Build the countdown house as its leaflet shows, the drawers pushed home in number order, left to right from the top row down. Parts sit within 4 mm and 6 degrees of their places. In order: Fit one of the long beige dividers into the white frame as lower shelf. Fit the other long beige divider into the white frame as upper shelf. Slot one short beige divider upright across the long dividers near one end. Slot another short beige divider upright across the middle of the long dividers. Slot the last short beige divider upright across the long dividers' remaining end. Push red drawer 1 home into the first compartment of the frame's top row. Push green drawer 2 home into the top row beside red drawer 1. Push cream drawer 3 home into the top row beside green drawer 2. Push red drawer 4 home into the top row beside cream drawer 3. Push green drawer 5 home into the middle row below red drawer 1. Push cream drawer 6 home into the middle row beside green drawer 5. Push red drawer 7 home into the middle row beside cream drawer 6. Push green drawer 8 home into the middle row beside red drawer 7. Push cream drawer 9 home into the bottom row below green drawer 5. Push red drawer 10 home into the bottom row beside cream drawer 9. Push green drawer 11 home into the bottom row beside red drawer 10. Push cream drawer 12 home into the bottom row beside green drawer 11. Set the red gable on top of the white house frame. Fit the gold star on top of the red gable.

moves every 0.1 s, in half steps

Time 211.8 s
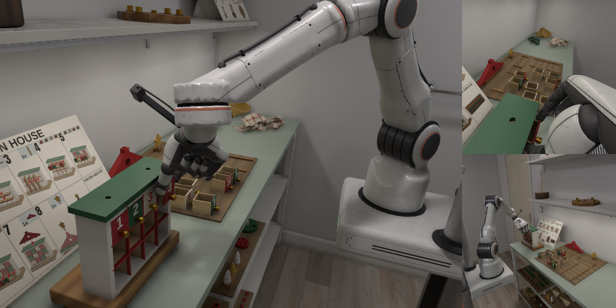C522 R473591425460591514534501594028t521532676i521601678m509564589r486561579l469559572e574496433

R512500500t500497500i500502500
R522500499i500502500
R532500501i500502500m500499507r500499502l500499502
R531502515500502502500m500497510r500497509l501497507
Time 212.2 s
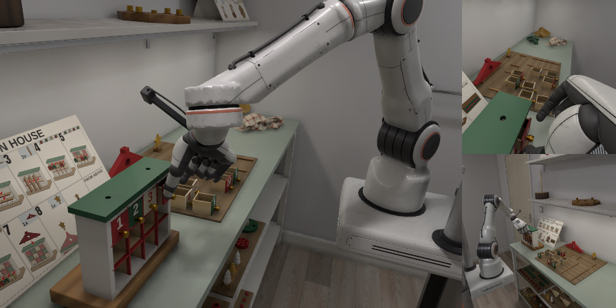C522 R477591424460590514534501594032t520530676i521603678m509563590r486561580l469559572e576494433

R523506529t501499500m500498512r500498506l501498505
R513506529m500500508r500499504l501498508
R505504522502500500500i500501500r500498505
R495500514m500500503r500497505l501499505
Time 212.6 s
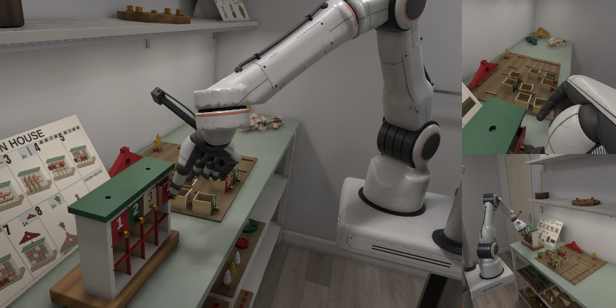C522 R480593430459590515535500594032t521529676i521604678m509562603r486557589l469556582e579492436

R486498511m500500503r500498504
R482498509r500500503l501500502
R482498509
R486498509r500501502
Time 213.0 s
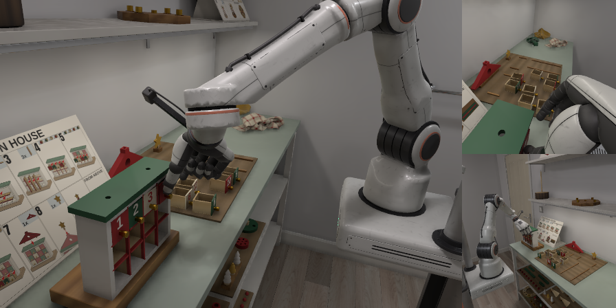C522 R476593432459590515535500594032t521529676i521605678m509562605r486556593l470555584e576494436

R490498506
hold
hold
hold
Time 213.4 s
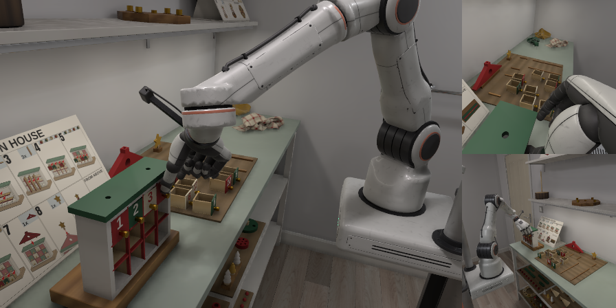C522 R475593432459590515535500594032t521529676i521605678m509562605r486557593l470555584e576494436

R508498498t500499501
R516498497t500500501
R532498497
R544500500
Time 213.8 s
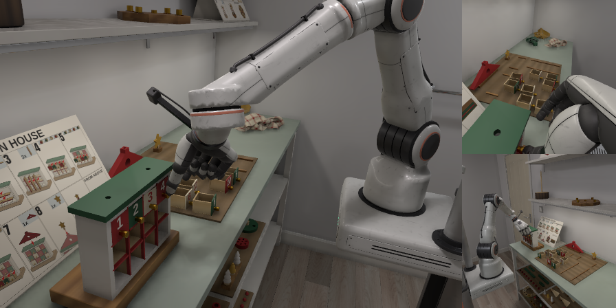C522 R480593431459590515535500594033t521529677i521605678m509562605r486557593l470555584e578493436

R551504522
R552510548498500498500
R547514574
R544514590500498496500
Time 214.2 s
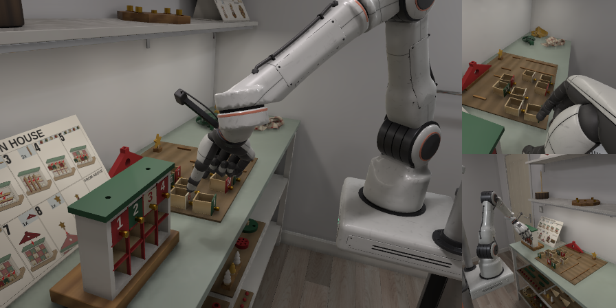C522 R490596443459590514534501594032t521529677i521605678m509562605r486557593l470555584e586487442

R540516596
R536516597500500498500
R536516603500500498500
R536514601
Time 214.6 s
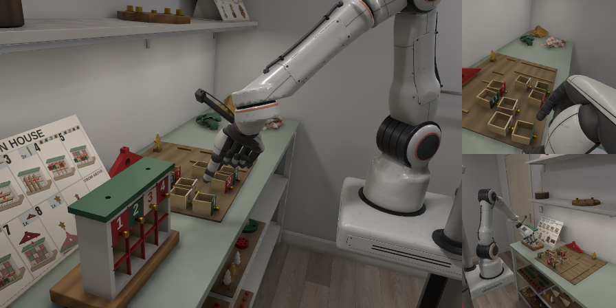C522 R498600464460591512532501595032t521529677i521605678m509562605r486557593l470555584e594483451

R536516599502500496500
R534516599502500496500
R534518603
R534516601502500498500
